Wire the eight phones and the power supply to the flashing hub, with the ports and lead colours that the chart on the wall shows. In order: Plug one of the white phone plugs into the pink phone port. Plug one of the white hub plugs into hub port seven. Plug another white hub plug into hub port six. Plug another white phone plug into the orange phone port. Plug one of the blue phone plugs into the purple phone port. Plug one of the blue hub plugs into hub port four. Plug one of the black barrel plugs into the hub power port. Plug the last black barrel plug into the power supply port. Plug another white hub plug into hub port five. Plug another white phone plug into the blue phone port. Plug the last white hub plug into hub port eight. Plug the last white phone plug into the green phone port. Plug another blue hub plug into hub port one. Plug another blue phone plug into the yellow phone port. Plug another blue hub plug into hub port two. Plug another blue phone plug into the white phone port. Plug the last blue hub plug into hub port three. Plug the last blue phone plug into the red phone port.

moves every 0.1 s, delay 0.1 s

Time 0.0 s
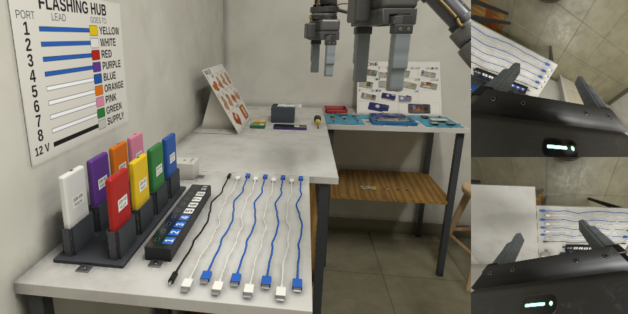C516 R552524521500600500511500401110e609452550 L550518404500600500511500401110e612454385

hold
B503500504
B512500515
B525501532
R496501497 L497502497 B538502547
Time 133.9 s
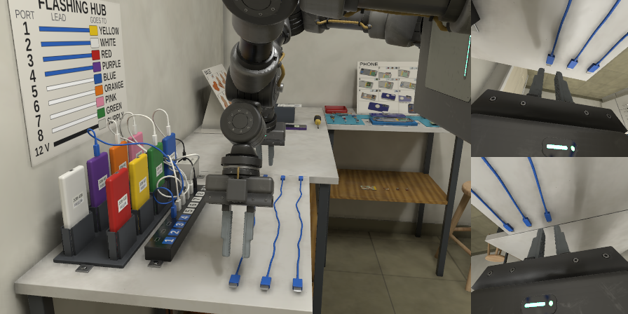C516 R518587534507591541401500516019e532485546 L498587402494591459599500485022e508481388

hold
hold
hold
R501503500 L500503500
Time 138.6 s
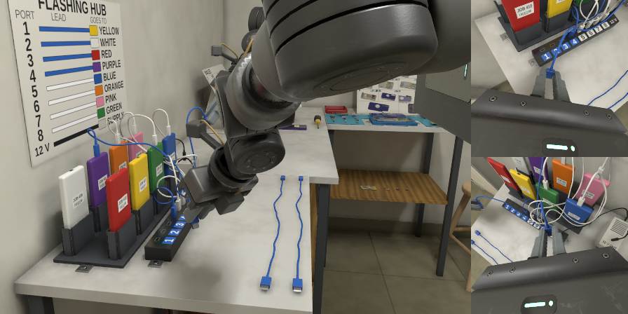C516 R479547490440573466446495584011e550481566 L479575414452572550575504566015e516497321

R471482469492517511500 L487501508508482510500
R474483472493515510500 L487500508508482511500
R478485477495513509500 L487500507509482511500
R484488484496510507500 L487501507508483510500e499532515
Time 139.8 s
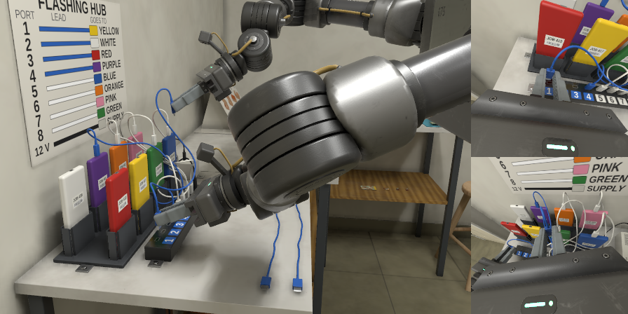C516 R463537474418554480476500597011e534480548 L463580423411543517518499598015e512525344

hold
L500500500
hold
hold
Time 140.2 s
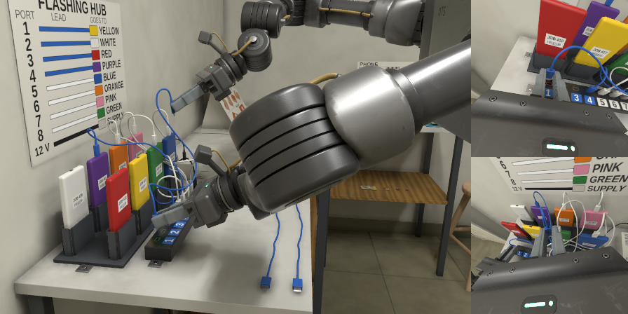C516 R463537474418554480476500597011e534480547 L461581424411543514515499599015e512527346

hold
L500502503499500501500
L500505505
L500508507499500501500
L500509505
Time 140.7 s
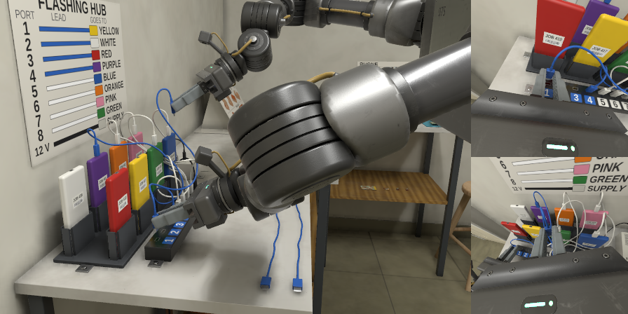C516 R463537474418554480476500597011e534480548 L461582425410542514515500599015e512526348

L500510503
L500508501
L501508500
L501508500
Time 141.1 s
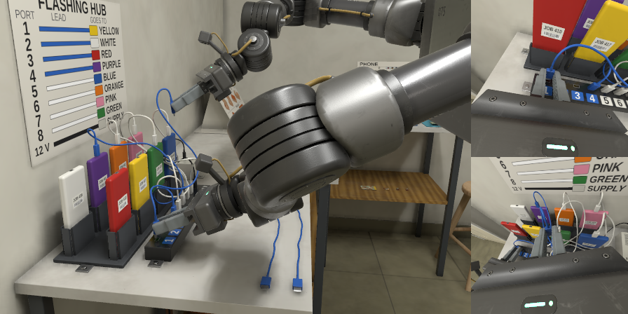C516 R463537473418554480476500597011e534480548 L461586426410542514515500599015e512527350

L501509500
L500509500
L500511500
L500513500
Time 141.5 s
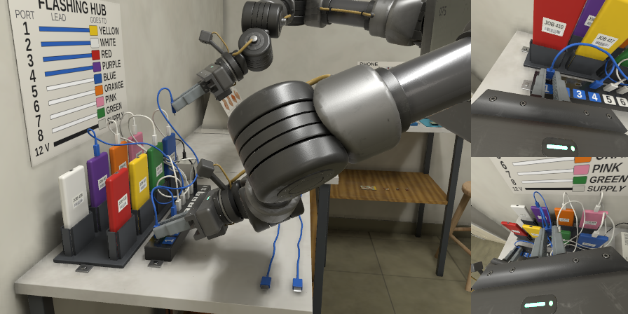C516 R464537473418553480476500597011e534480548 L461588426410541514515500599015e511527352

L500512500
hold
L500505500
L500503500
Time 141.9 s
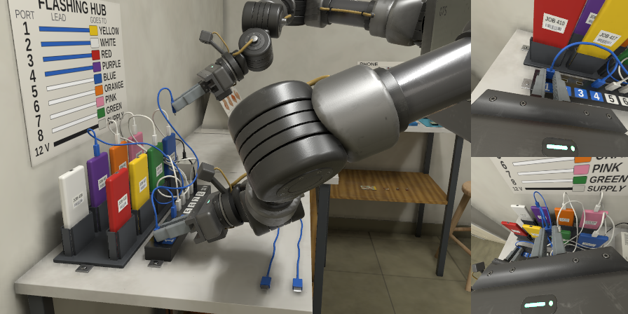C516 R464537473418553480476500597011e534480548 L461589426409540514515500599015e511527354

L500502500
hold
hold
L500500500
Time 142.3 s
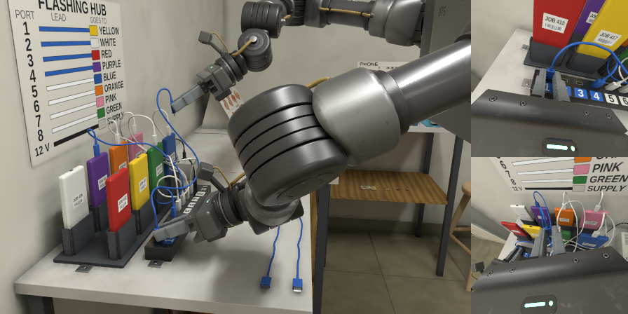C516 R463537473418554480476500597011e534480548 L461589426410541514515500599015e511528353

L500498500
hold
hold
hold
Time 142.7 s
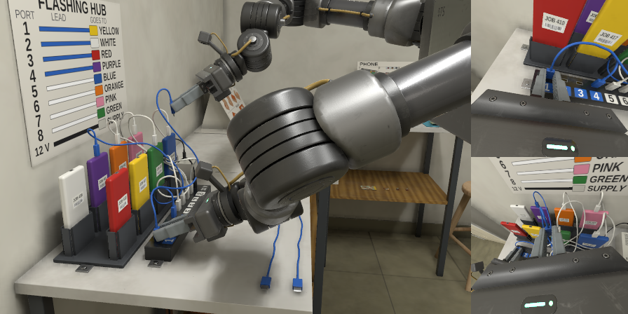C516 R463537474418554480476500597011e534480548 L461589426410542514516500599015e512528352

L500499500500500501510
hold
hold
hold
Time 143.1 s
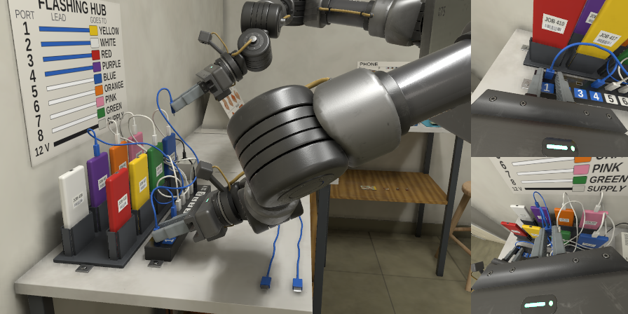C516 R463537474418554480476500597011e534480548 L461588426410542514516500599025e511528352

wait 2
L504498500
L509496499
L515492498500501499500
L519490497500502499500
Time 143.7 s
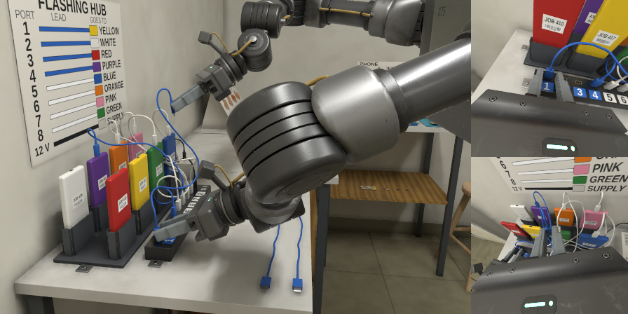C516 R463537474418554480476500597011e534480548 L463588426410541514516500599025e511527352

R499500498500501501500 L521489495499505498500
R498502494500502502500 L521490494499509497500
R494505486500504503500 L517493494498514496500
R490508477500507504500 L513496494498517495500e507492462
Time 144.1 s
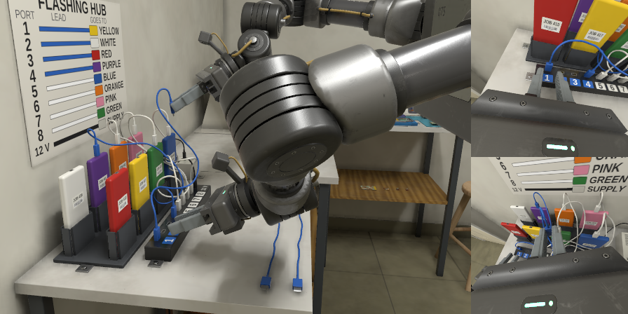C516 R463537473417553481477500597011e533480546 L470584424412544519522501598025e509520350

R485511469500510506500 L511498494497519494500
R482514465499513507500 L511499493497520493500e515497453
R480515466499515507500 L511498493497521493500e514490458
R480515472500516505500e478521430 L511499493497521493500
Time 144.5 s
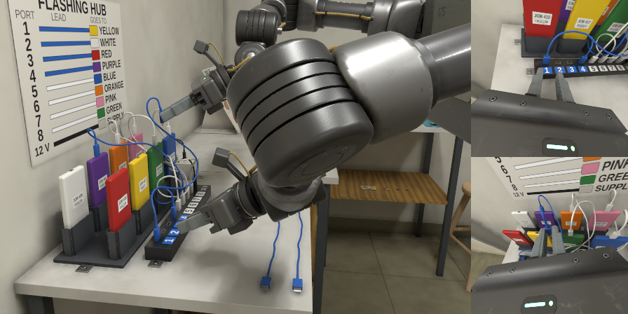C516 R458541462412547490489499599011e524484530 L475583422422551538544502590025e513517335

R482515480500516503500 L511499493496521493500
R485513487500514502500 L512499492495520493500
R489510493500511501500 L512498490492518493500
R493506497500507501500 L512498489490517493500
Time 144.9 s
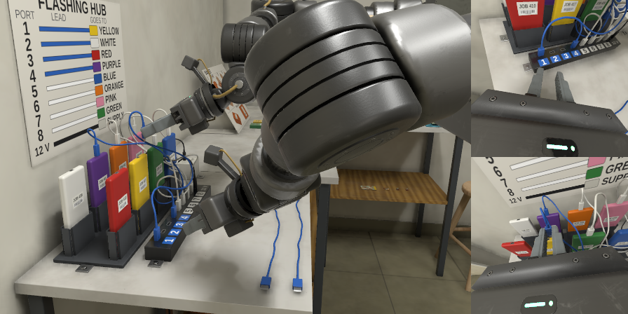C516 R451547454410543508509500600011e519492507 L479582420440559554567501574025e516509324

R497503499500504500500 L512497489488516493500e500473495
L512497488487515492500e500477496
L512497487486515492500e498475502
L511497486486515492500e496471507
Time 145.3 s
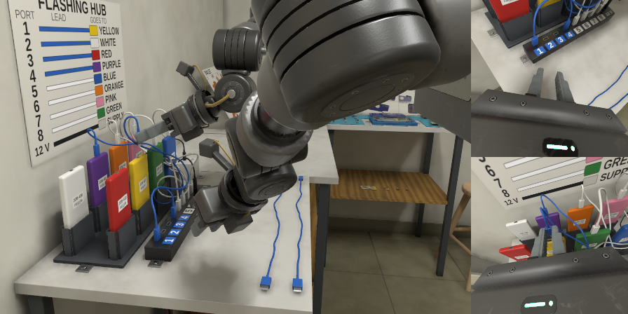C516 R449549453411542514515500599011e518495501 L484581415458572555582504558025e516499321

L511497487486516493500e495468511
L512497486486516493500e495471513
L512497486485515493500e495473514
L511496486486515493500e495481514
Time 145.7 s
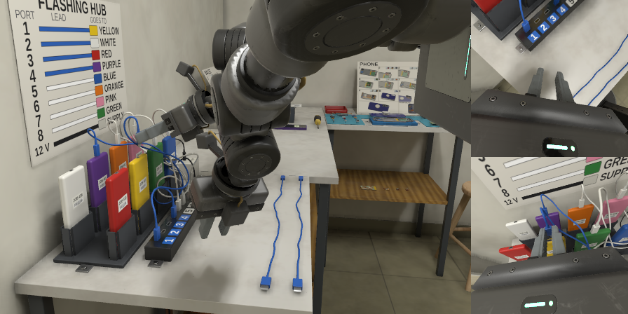C516 R449549453411543514515500599011e518495501 L489580410476584548592504539025e515488324

L510496487487514494500e496489511
L509496489489512494500e496493511
L507498492492508496500e497493510
L504498495494506497500
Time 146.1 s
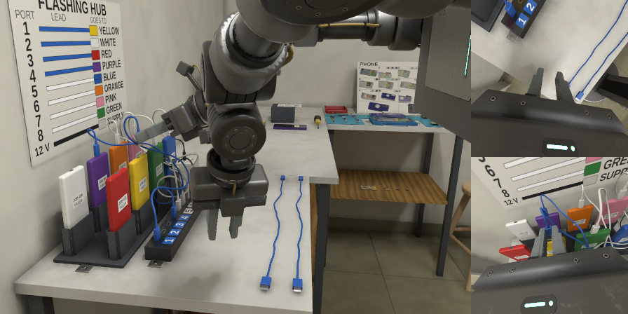C516 R449549453411542514515500599011e518495501 L493579405491593536598501521025e514483328

L503500497
hold
hold
hold
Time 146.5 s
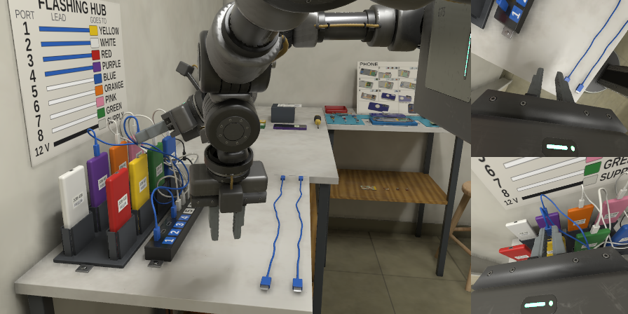C516 R449549453411543514515500599011e518495501 L494579403495595531599500516025e513481330

R499502498
R498505496
R498507495
R499508495
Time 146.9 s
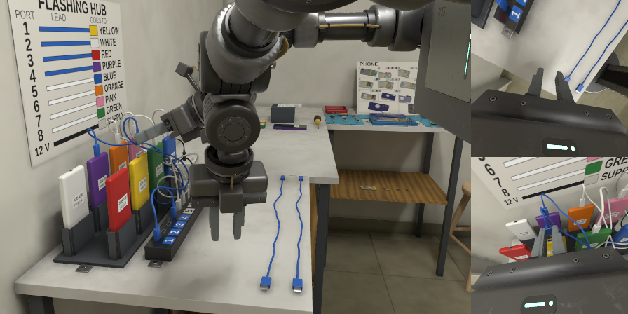C516 R448550452411542514515500599011e518495500 L494579403495595531599500516025e513481330

R499509497
R500509499
R500508501
R501508500
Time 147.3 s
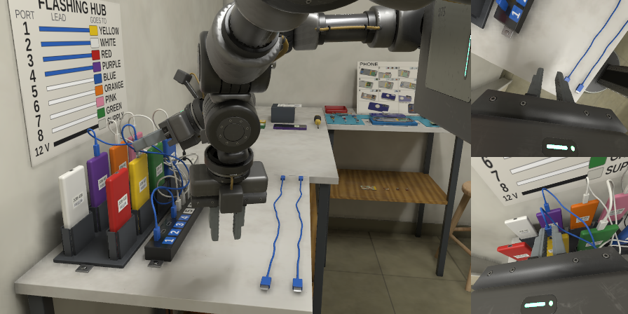C516 R448553451411542514515500599011e518497499 L494579403495595531599500516025e513481330

R500508500
R500510500
R500512500
R500513500
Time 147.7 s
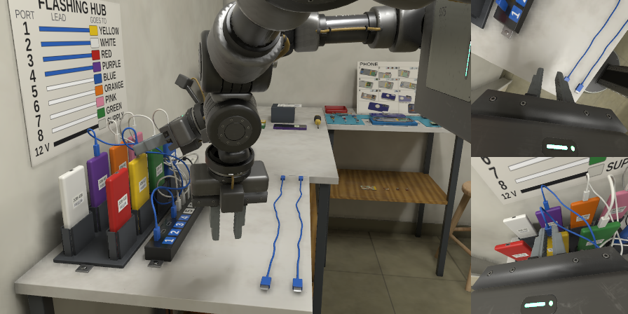C516 R448555451410541514516500599011e518499498 L494578403495595531599500516025e513481330

R500513500
R500509500
R500506501
R499503501
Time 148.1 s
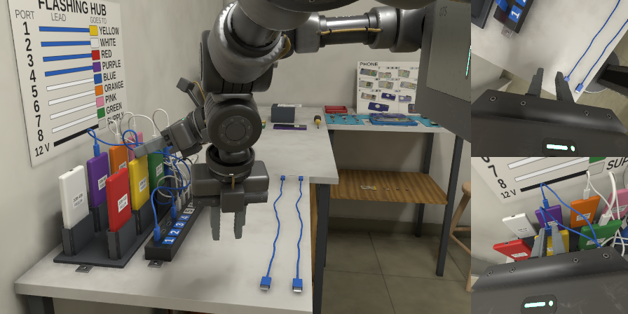C516 R448556451409540514516500599011e518499498 L494578403495595531599500516025e513481330

hold
hold
hold
R500500500
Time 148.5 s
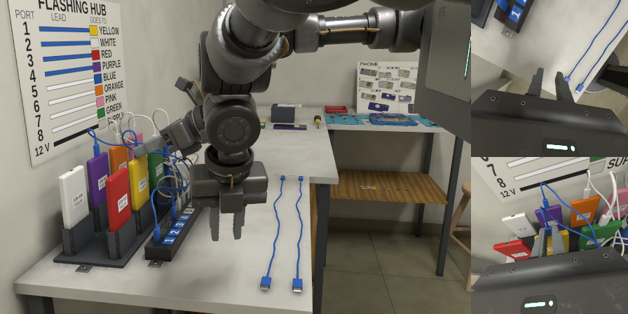C516 R448556451410542514515500599011e518499499 L494579403495595531599500516025e513481330

R500499500
R500498500
hold
hold
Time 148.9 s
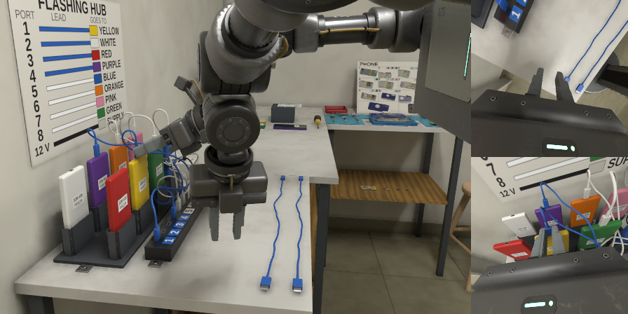C516 R448556451411543514515500599011e518499499 L494579403495595531599500516025e513481330

hold
hold
R500500500500500501510
R500500500500500501508
hold
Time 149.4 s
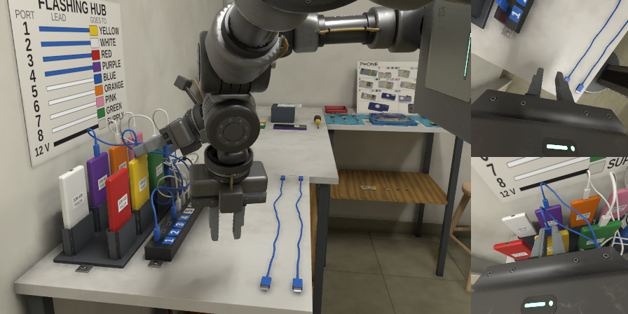C516 R448555451411542514515500599011e518499499 L494579403495595531599500516025e513481330

hold
hold
hold
hold
hold
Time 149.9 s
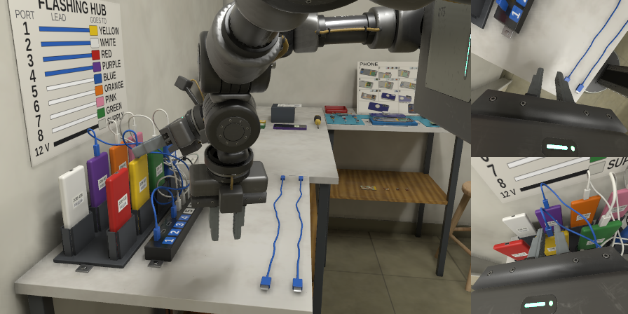C516 R448555451410542514515500599019e518499499 L494579403495595531599500516025e513481330

R504498500
R509496499
R515493499500499499500e500499500 L502501500498501500500
R520491500500498498500e500493500 L504502500496502500500
R525491504501495497500e500484506 L507504499492504500500
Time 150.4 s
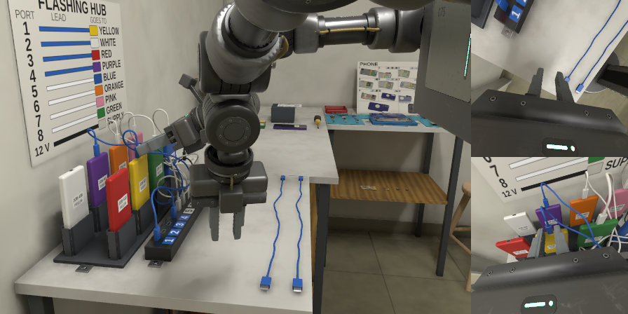C516 R451554450410542513515500599019e518499499 L494579403495595531599500516025e513481331

R527494509502492495500e501476515 L510505498488506500497
R526500517503488492500e502468531 L513507498484507501500
R524506523504486490500e506470544 L514508498482508501500
R524509526504484488500e511482559 L515508499481509501500
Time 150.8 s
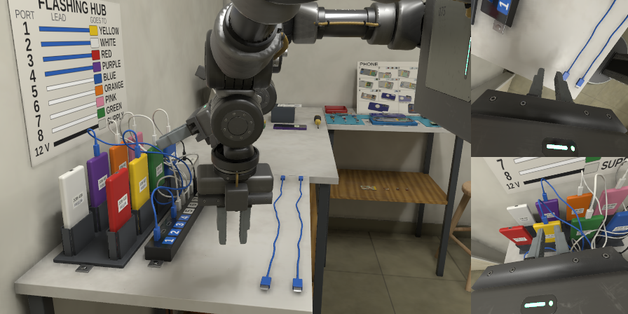C516 R461552453412547505505497600019e518491504 L497581402497598518600502509022e510478340

R524510526504482488500e516495568 L515508498481509500500e491500548
R525510526504481488500 L515508497480509500500
R525510526504481488500 L515507497481509501500
R525509526504482488500 L514507497481509501500
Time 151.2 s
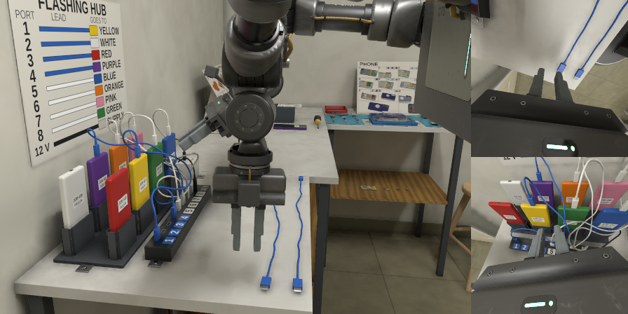C516 R470556463421560490482492598019e523487528 L503584402497600493600503496022e506477358

R525509526503481488500 L515506497481509501500
R526509526503481488500 L513505498483508501500
R526509527503481488500 L511504498485507501500
R526509527504481488500 L508504498489505500500
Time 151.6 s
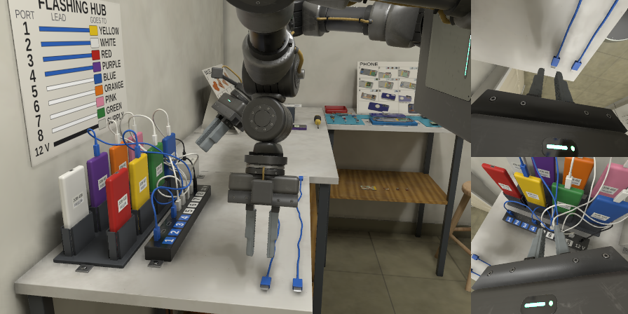C516 R479560473435572476458492590019e533487548 L509586401493595470599502484022e506478378

R525509527504482488500 L505503498492503500500
R526509527504482488500
R526510527505483488500
R526511527507484489500
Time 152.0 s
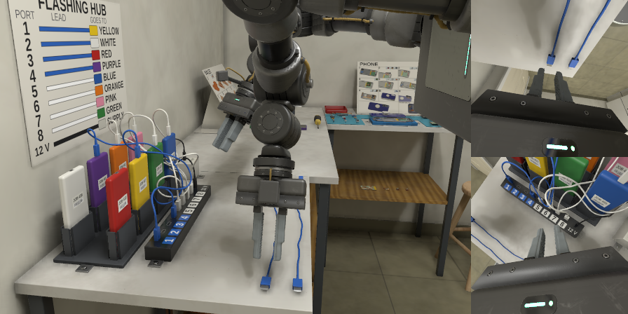C516 R489563483454582467437495577019e544487561 L511588400491591459598500479022e507481388

R525512528510485489500
R525514528513487490500e502488500
R525515528515488490500e497487495
R526516528516489491500e494490492
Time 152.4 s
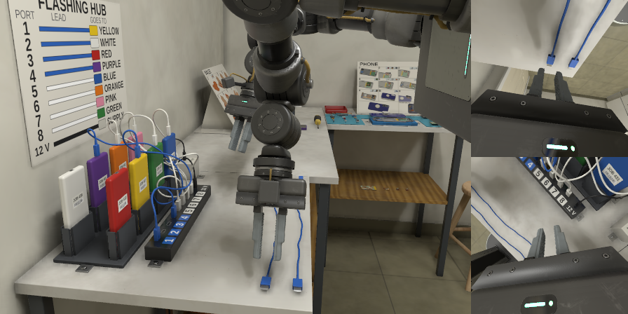C516 R499568494473591470422497562019e548484565 L511588400491591459598500479022e507481388

R526516529517490491500e492491490
R525516529518490492500
R525516528518490492500
R525515528518490492500
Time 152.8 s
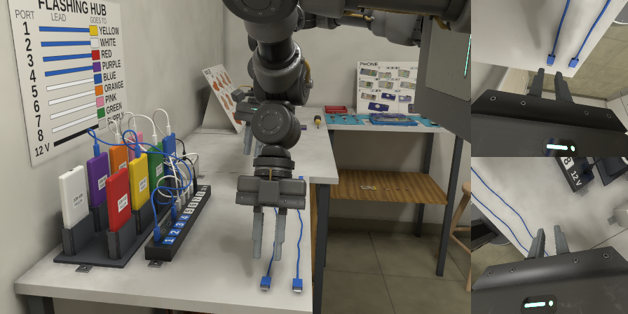C516 R509574505486598488413494550019e545481562 L511588400492591459598500479022e507481388

R525515529518490492500
R524514530517489492500
R524514529517489491500
R524514529517490491500
